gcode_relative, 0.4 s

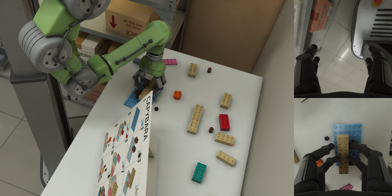R 290 -108 862, -9 -10 -99, -78 63 0, 43, tips 18 -29 147, 18 30 147, -18 18 144, -18 -17 144. L -25 261 485, -8 13 -99, 0 -99 -13, 126, tips 18 74 147, 18 -74 147, -18 -74 147, -18 74 147. Base. Camera 85 -873 1815, 16 59 -79, 98 -18 6

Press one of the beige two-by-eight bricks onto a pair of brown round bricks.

T1 G91 G1 X-3.7 Y-2.6 Z-11.8 A0.0 B-0.3 C0.0 S42.3
T2 G91 G1 X-0.3 Y0.0 Z0.0
